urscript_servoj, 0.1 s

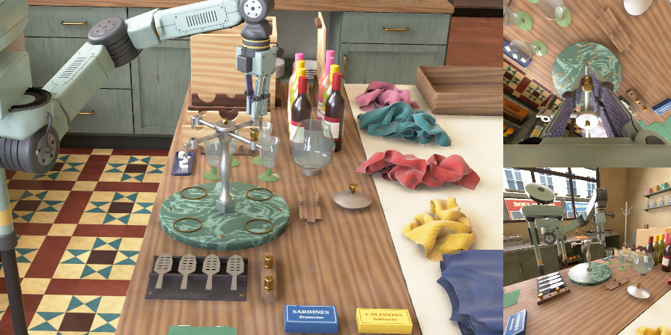R joints -71 112 77 80 69 105 -59, 707 244 260, 0 0 -100, 70 -71 0, 16. Torso joints 618. Base. Camera 708 -1403 858, 0 91 -42, 100 1 2
servoj([-1.2385, 1.9568, 1.3491, 1.4040, 1.2082, 1.8371, -1.0366])
rq_move(221)
set_torso([0.618])
set_base([0.000, 0.000, 0.0000])

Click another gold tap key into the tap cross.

servoj([-1.2389, 1.9541, 1.3513, 1.4067, 1.2092, 1.8349, -1.0375])
rq_move(191)
set_base([0.000, 0.000, 0.0001])
